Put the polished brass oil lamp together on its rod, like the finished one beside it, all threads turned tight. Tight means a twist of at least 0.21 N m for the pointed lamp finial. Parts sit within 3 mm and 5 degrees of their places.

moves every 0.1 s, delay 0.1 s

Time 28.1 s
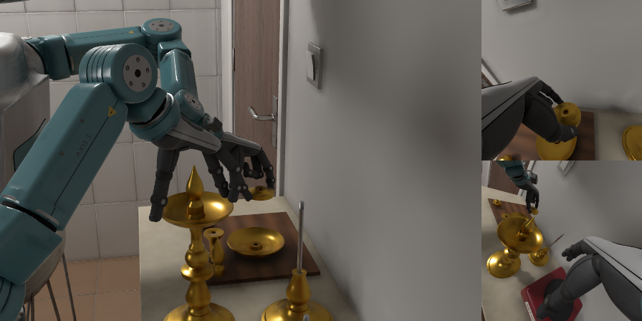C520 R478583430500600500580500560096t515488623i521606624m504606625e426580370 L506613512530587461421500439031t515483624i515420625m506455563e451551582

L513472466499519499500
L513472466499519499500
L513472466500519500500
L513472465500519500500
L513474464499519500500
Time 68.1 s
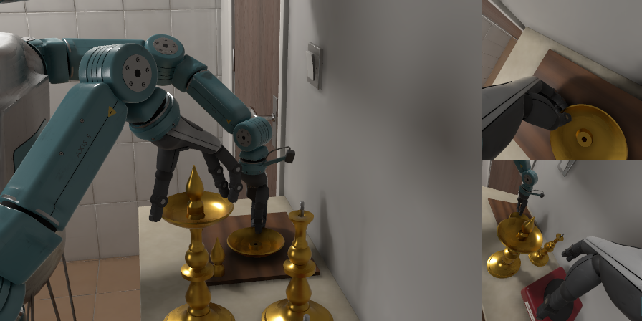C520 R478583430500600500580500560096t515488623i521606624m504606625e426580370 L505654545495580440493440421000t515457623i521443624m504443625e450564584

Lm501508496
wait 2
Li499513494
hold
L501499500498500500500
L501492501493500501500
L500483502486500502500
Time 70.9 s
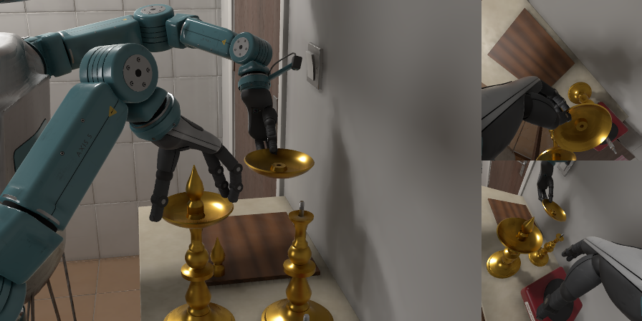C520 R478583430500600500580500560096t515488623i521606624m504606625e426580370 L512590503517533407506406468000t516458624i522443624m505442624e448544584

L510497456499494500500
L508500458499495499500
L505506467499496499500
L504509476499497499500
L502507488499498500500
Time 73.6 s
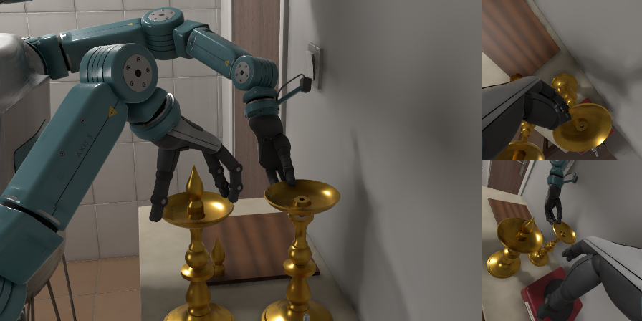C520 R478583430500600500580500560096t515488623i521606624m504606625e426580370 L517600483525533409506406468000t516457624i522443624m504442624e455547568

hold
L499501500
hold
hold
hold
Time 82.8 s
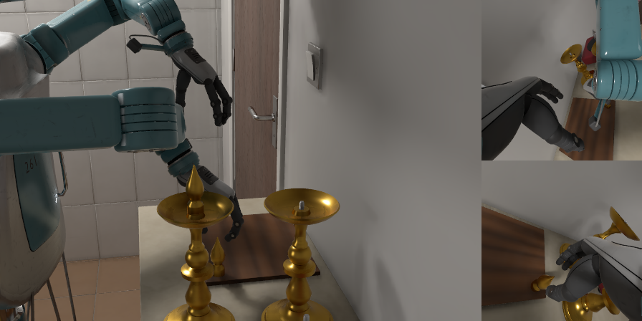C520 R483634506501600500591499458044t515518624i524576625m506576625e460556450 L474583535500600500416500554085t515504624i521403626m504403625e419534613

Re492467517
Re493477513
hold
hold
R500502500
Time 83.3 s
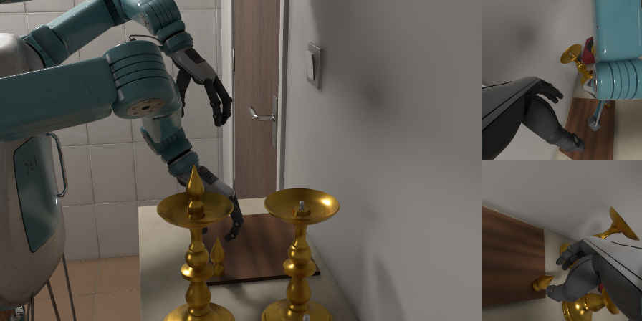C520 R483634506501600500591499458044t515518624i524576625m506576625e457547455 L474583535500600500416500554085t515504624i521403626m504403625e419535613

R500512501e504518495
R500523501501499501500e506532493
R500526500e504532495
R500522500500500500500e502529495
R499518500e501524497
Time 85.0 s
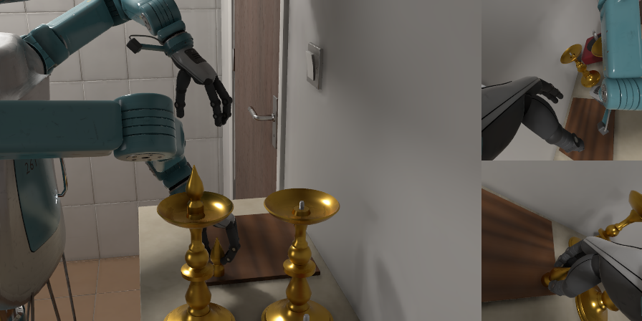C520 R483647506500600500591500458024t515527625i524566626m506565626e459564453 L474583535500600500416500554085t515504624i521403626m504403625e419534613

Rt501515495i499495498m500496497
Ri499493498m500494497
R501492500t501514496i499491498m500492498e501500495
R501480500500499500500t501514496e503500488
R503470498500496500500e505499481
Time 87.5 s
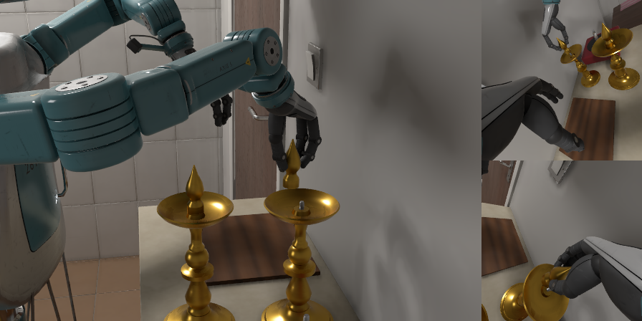C520 R519586471500600501574500567022t515529624i524566625m506566625e454548400 L474583535500600500416500554085t515504624i521403626m504403625e419534613

R506505494
hold
R499499501500500499500
hold
hold
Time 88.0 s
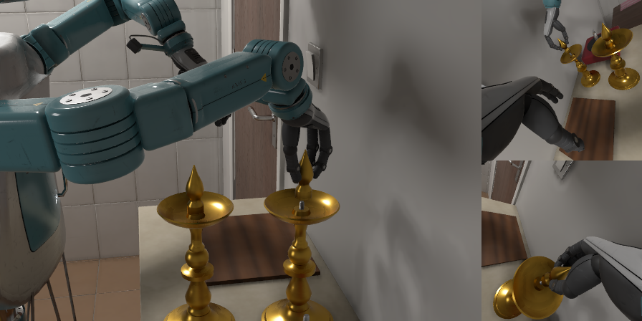C520 R521588469500600500570500571022t515529624i524566625m506566625e455549400 L474583535500600500416500554085t515504624i521403626m504403625e419534613

R499501499
R498503499500500499500
R498504499
R499504500
R500504500
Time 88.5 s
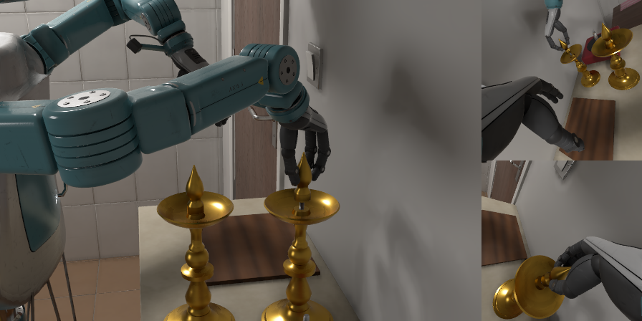C520 R520589468501600500570499571022t515529624i524566625m506566625e454550399 L474583535500600500416500554085t515504624i521403626m504403625e419534613

R500504500
R500503500
R500503500
hold
hold
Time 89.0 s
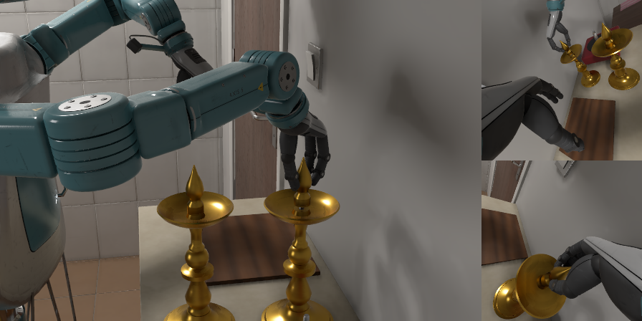C520 R520592468501600500570499571022t515529624i524566625m506566625e454551399 L474583535500600500416500554085t515504624i521403626m504403625e419534613

hold
R499501501500502500500 L507510492496498501500
R499502501500505501500e499494500 L515520483492495501500
R500502501500507501500 L522529477489493502500
R499500502500511500500 L525532474487492502500
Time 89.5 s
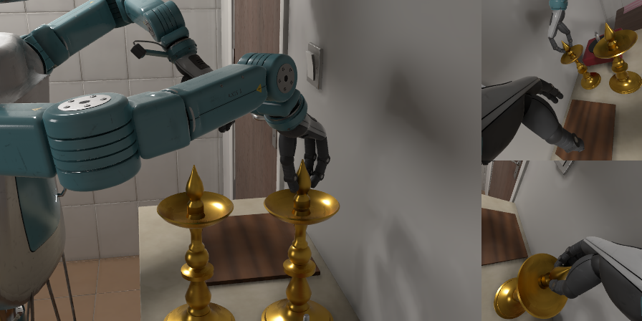C520 R520592469500600500574500568022t515528624i524566625m506566625e454549399 L478589530499600493414503550085t515504624i521403626m504403625e424537610

R499500501500525500500t503515496 L525533475486492502500
R499501501500539501500 L523531476487492502500
R499501502500548501500 L523531475487492502500
R499501502500553500500 L525533473486491502500
R500501501500555500500e511487539 L526535473486491502500
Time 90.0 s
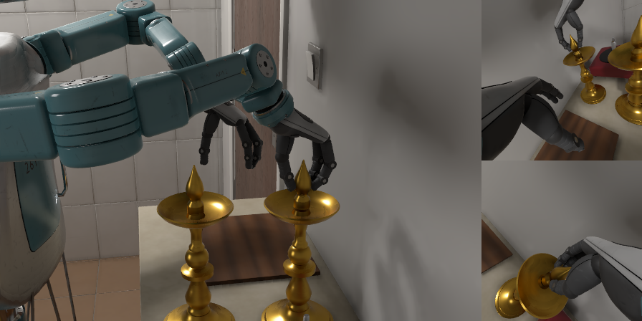C520 R520592469499600501599500514022t515529624i524566625m506566625e456543405 L491605516497595470407508536085t515504624i521403626m504403625e437549602

R500501501499555500500 L526535473486491502500
R500501501499556500500 L526535472485491502500
R501501501499556500500e509502556 L527535472485491502500
R501501501500553500500 L525533474486491501500
R500501500499548500500 L523530476488492501500
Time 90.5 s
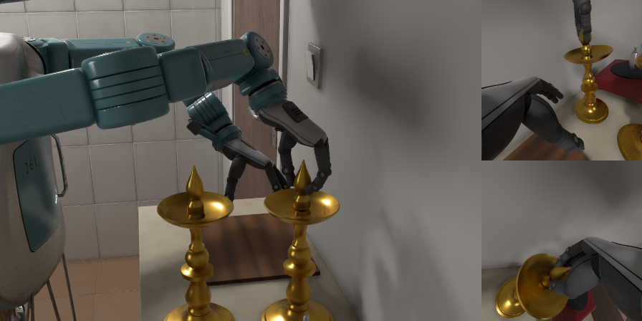C520 R521592469500600501559500420022t515528624i524565625m506565625e460542431 L505625499499583444402510517085t515503624i521403626m504403625e445570591

R500501500499540501500 L522530477488492502500
R500501500500524501500 L524531475487492502500
L524532474487491501500
L520527478489492501500
L514520485492494501500
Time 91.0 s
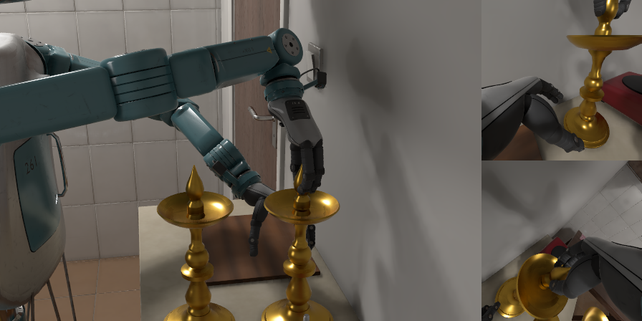C520 R521592469500600501526501403022t515528624i524565625m506565625e460546444 L517640486505569428400509501085t515503624i521403626m504403625e446591575

Rt504516496 L508510493
hold
hold
hold
hold
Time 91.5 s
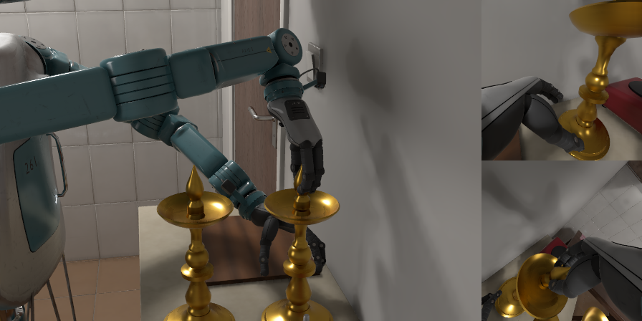C520 R520592469500600501526501403022t516528624i524565625m506565625e460546444 L519642484507567426400508498085t515503624i521403626m504403625e446594572

hold
L501501501
hold
L501500500
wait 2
R500500500499498500500t502514496m499494498 L501506490
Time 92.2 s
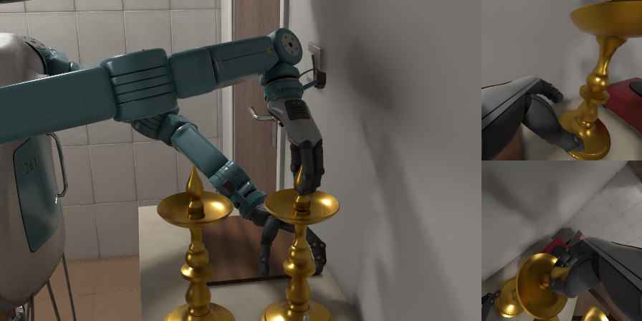C520 R520592469500600501526501403022t516528624i524565625m506565625e460546444 L519642484507567426400508498085t515503624i521403626m504403625e446594572

R500499500499493500500t501506498i499497499m500497499 L502512480
R501499500500478500500t500499500i500500499m501500500e501489473 L502516475
R500499500501462500500i500501500m501501500 L502515476
R500499500501453499500t500499500i500502500m500502500 L502515478
R500500501500450500500t500498500m500502500 L503516481
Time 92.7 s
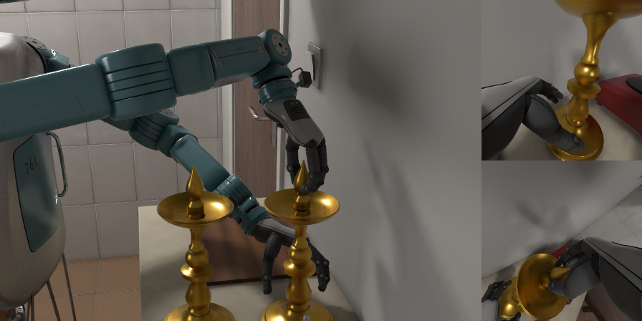C520 R520592469500600500561500421026t516526624i524567625m507567625e460542428 L520649474507567426400508498085t515503624i521403626m504403625e446598559

R499500501500449500500t500496500i500504500m500504500e493497450 L502515487
R499500500500450500500t499494500i500505500m500506500 L500513493
R499499499501450500500m500506500 L500510497e495507490
R500499499501450500500t499497500m500502500 L501507499e495506493
R500500499500450500500 L500507500e497504496
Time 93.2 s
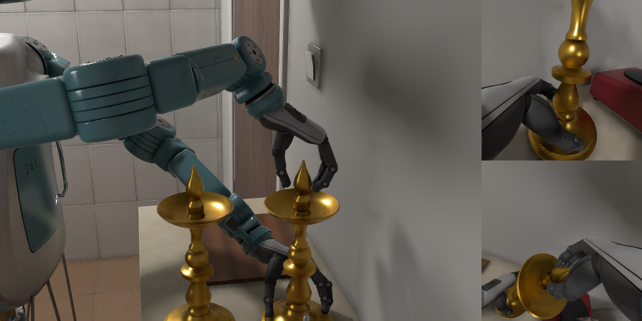C520 R520592469500600500600500500038t516521624i524573625m507574625e456543405 L521655469507567426400509498086t516504624i521403626m505403625e444601551

R500502499500450500500 Le498503498
R502501499500450501500 Lt497498500m498501501
R502500498500451500500 Lm498502501
R502500499501451500500 Lm497502501
R501501499500452500500 Lt496497501
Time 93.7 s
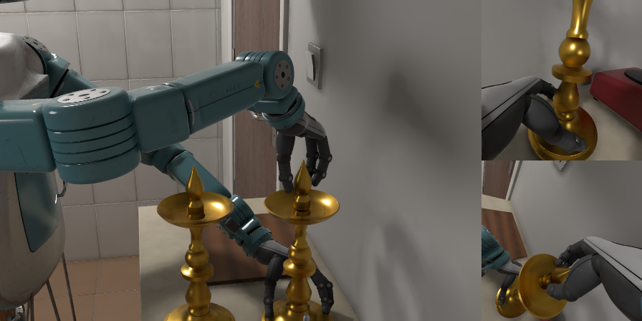C520 R520592469500600500556500583038t515520624i524573625m507573625e455552401 L521655469507566426400509498088t517505624i521403626m506402625e444602551

R501501500500454500500 Lt495496501
R501501500500456500500
R501501500500463499500 Lt497496500
R501501500500478499500 Lt498493501i500503501m499502500
Lt498489501i500506501m499504500
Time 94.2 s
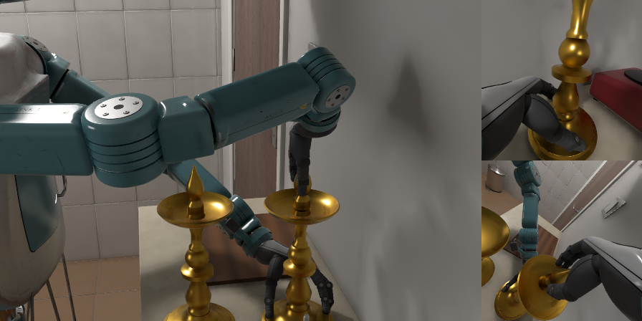C520 R520592469500600501494499600038t515520624i524573625m507573625e461555419 L521655469507566426400509498087t517505624i521403626m505402625e444602551

hold
R501501499 Li500503500
Lt497494501
Rt500502500m500499500 Lt496498500i500498499m499503500
R501501499499502501500t500507500i500494500m500494500 Lt496499500i500497499
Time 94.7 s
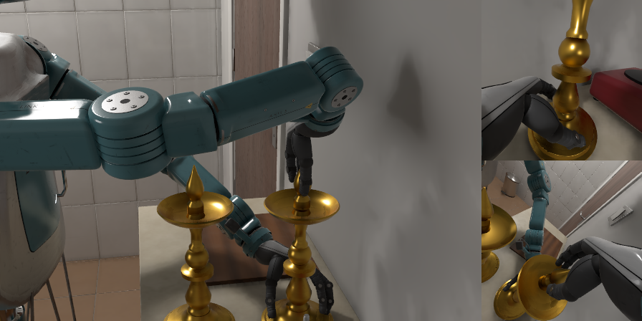C520 R520592469500600500491500600038t515520624i524573625m507573625e461555419 L521655469507566426400509498080t519500625i521409626m505402625e444602551

R502501498499504501500t500512500i500489500m500488500 Lt496500500i500497500
R502501499499506500500t500511500i500489500m500489500 Lt496500500i500497500m499502501
R501501499500508500500t500502499i499500500m500499499e497498486 Lt496501500
R501501499500520500500t501509497i499500499m499497497
R501501499500535500500t502517494i498496498m499493496 Lt496500500
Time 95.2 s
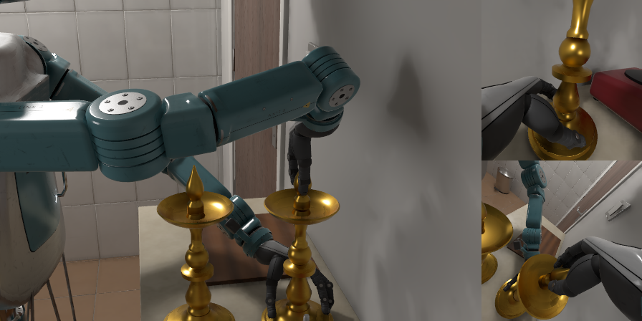C520 R520592468500600499508501600025t515527624i524566625m507567625e460555413 L521655469507566426400509498082t519501625i521405626m506402625e444602551

R500500500500544500500i499494498 Lt496499500i500501500
R500500501500547500500i499493498m500492497 Lt496497500i500502500m498502500
R501500501501547500500t501515496i499492498m500491497e489479480 Lm498503500
R501500501501547499500t501517495i499491498m500490497
R501500500501547500500e498483502 L499505501t496499500
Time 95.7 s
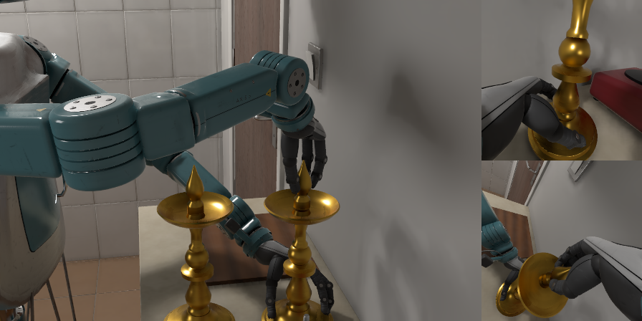C520 R520593469500600499573501569022t516529624i524566625m506567625e454547399 L521655469507566426400509498082t519501625i521406626m506402625e444602551

R501500501500550500500e504492513 Li500499500m499503501
R501500501500554500500 Lt496500500i500498500
R502500500500556500500 Lt496501500
R502500500500557500500e511490544 Lm498502500
R502501499500557499500e509490551 Lt496500500
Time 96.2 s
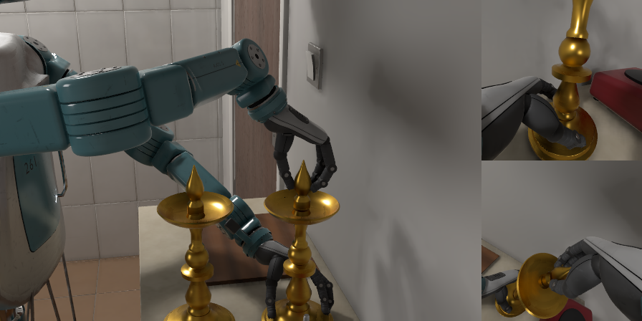C520 R520593469499600500596501472022t515529624i524565625m506566625e458543413 L521655469507566426400509498083t520501625i521405626m506402625e444602551

R502501499499557499500 Lt496497500i500502500m498503500
R501500499499554500500 Lt496496500i500503500
R501500499500549500500e502506555
R501500499500543499500 Lt496498500i500500501
R501500499499528500500 Lt496499500i500498500
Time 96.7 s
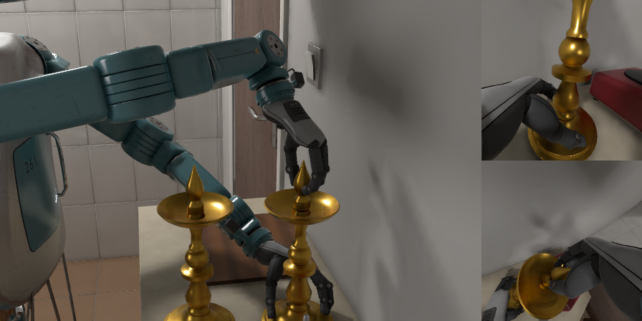C520 R521593469500600500535500406022t515529624i524565625m506566625e460544441 L521655469507566426400509498082t519501625i521407626m506401625e444602551

Lm498503501
R500500498500502500500t501513497i499495499m500493498
Rt501512497m500494498 Lt496499500
Rt501514496i499494498m500493497 Lt496500500
R501500499500499500500t500508498i499497499m500496499
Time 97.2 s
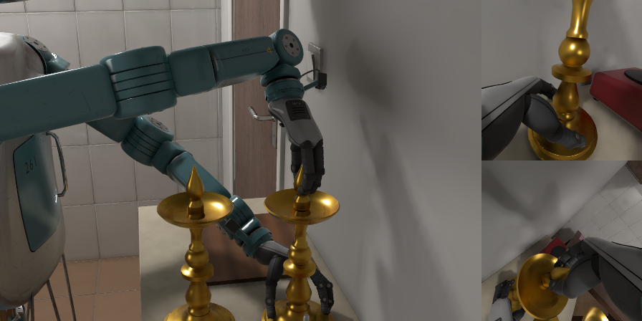C520 R521593469500600500526500403023t516528624i524565625m507566625e460545445 L521655469508566426400509498083t519501625i521405626m506402625e444602551

R501500499500497500500t500501500i500499500m500499500 Li500499500
R501500499500488500500t500499500i500501500m500501500
R501500500500472500500t500499500i500502500m500502500 Lt496499500
R500500500500458500500t499499500i500503500m500503500 Lt496498500i500502500
R500500500501452500500t499498500i500503500m500503500 Lt496497500
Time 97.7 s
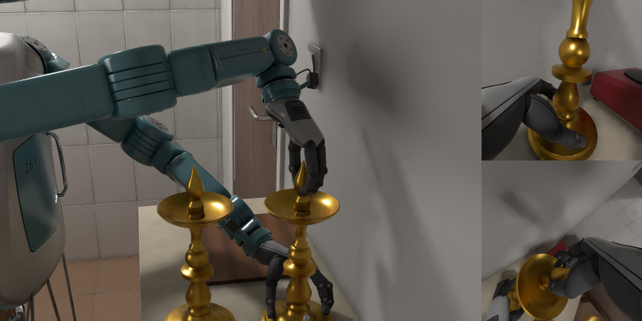C520 R521593469500600499551499414027t516526624i524567625m507568625e460543433 L521655469508566426400509498083t519501625i521404626m506402625e444602551

R500500500501450501500t499495500i500505500m500505500
R500500500501449501500t500495500 Lt496498500
R500500500500449500500i500503500 Lt496499500i500499500
R500501499501450500500e490506458 Lt496500500i500498500
R500501499501450501500i500501500 Lm499502500
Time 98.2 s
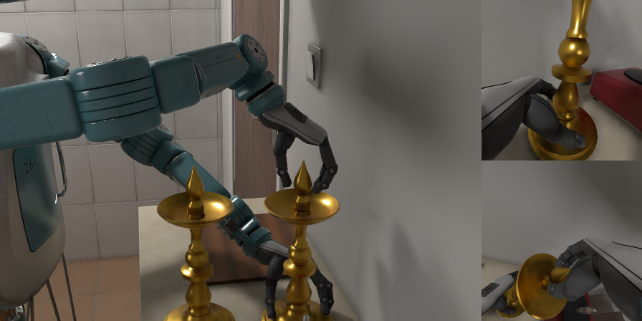C520 R520593469500600499599500487037t515521624i524572625m507573626e457544408 L521655469508566426400509498082t519501625i521406626m506402625e444602551

R500500499501450501500
R501501499501450500500
R501500499501451500500
R501501499500451500500
R502501499500451500500
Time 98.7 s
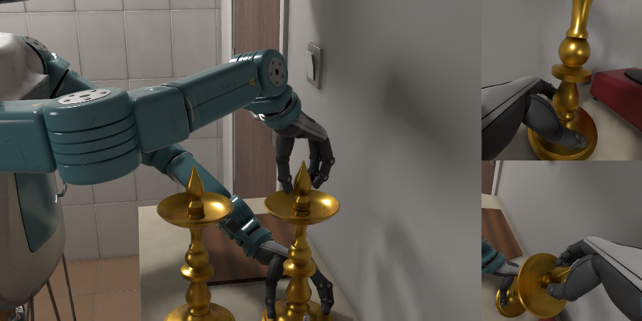C520 R520592468499600499566501575038t515520624i524573625m507573626e455552400 L521655469507566426400509498083t519501625i521404626m506402625e444602551

R501501500500452500500
R501500500500455500500
R501500500500458500500 Lm498502500
R501501500500467500500
R500501500500483500500
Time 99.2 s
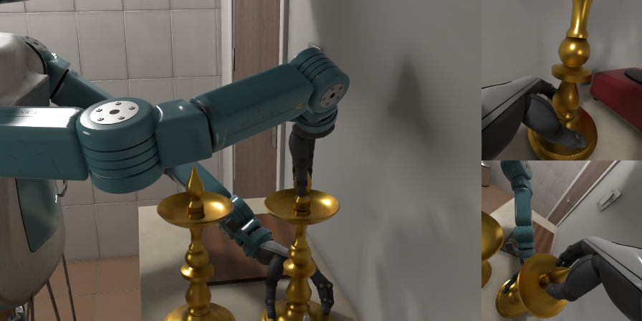C520 R520593469499600500496500600038t515520624i524573625m507573626e461556419 L521655469507566426400509498083t519501625i521404626m506402625e444602551

hold
hold
hold
hold
hold
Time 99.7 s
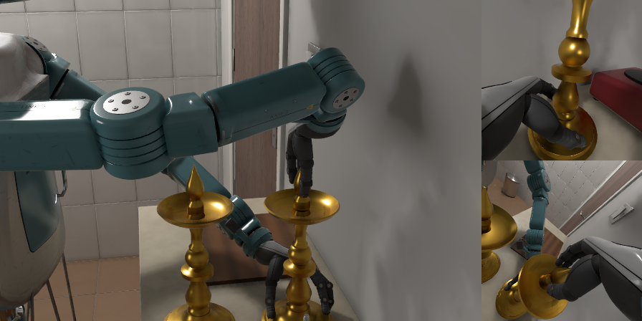C520 R520593468499600500492500600038t515520624i524573625m507573626e461555420 L521655469507566426400509498083t519501625i521404626m506402625e444602551

hold
R502501500
hold
hold
hold
R500500500500501499500t500505500i500495500m500494500
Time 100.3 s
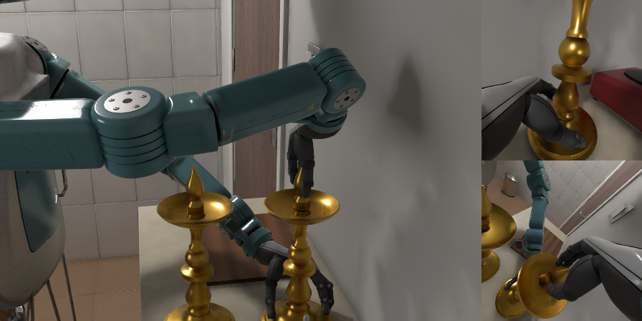C520 R520593468499600500492500600038t515520624i524573625m507573626e461555421 L521655469507566426400509498083t519501625i521404626m506402625e444602551

R499499500500503499500t500511500i500490500m500489500
R499499500500506499500t500512500i500488500m500488500e498497485
R500500500500511500500t500504499i499498500m500498499
R501501499500525500500t501511497i499498499m499496497
R501501499501540500500t502519493i498495497m499492495
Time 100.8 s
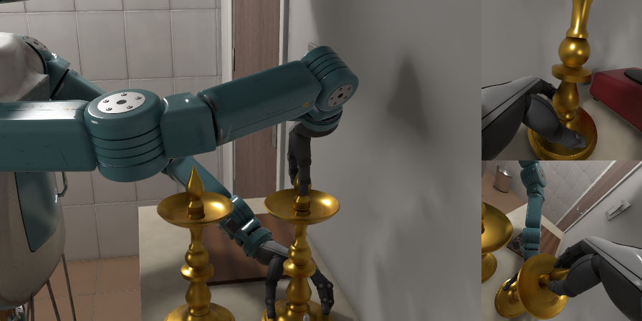C520 R520592469500600499505501600025t515526625i524566626m507567626e459555411 L521655469507566425400509498083t519501625i521404626m506402625e444602551

R500500500501547500500t502519494i499493497m499491496
R500500501501548500500t502519494i499490497m499488496
R500499501501547500500e491480484
R500499501501547500500
R501500501501548500500m500488496e500487505
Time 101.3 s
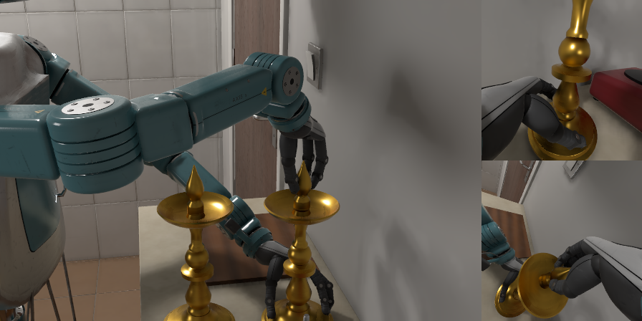C520 R520593469500600499582500557022t515529624i524566625m506567625e454548399 L521655469507566425400509498083t519501625i521404626m506402625e444602551

R501500501501551500500
R501500500500555500500
R501500500500557500500
R501500500500557500500
R501500500500557500500e509492552
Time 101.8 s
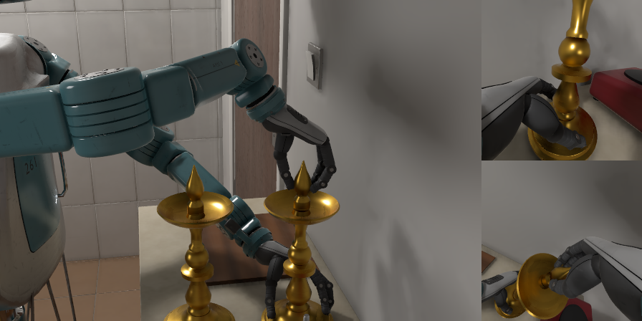C520 R520593469500600500597500475022t516529624i524566625m506567625e459544414 L521655469507566425400509498083t519501625i521404626m506402625e444602551

R501500500500557500500
R501500499500553499500
R501500499500548499500
R501500499500537500500
R500500499500520500500
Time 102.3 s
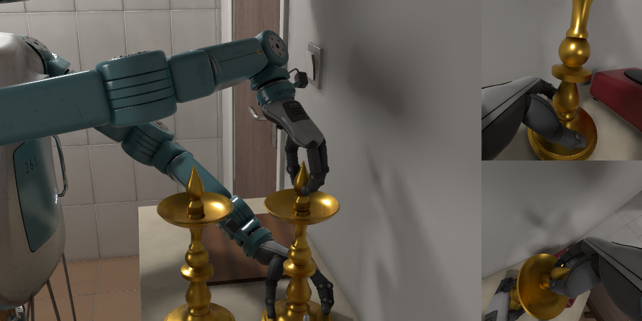C520 R521593469501600500537500407022t516529624i524565625m506566625e460546442 L521655469507566425400509498083t519501625i521404626m506402625e444602551

hold
hold
R501500500499497500500t500515496i498493498m500491497
R501499500499493500500t500506499i499497500m500497499
R500499500500477500500t500499500i500501500m500501500
